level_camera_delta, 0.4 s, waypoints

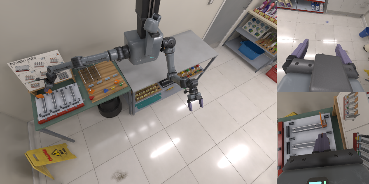R -880 1100 631, -57 77 -30, -47 -1 88, 3. L 518 929 394, 27 62 -74, -94 0 -34, 94. Base. Camera 2075, 4 87 50, 100 -4 0

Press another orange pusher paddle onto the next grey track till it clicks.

R500520501500500499497 L500500500 B500500500
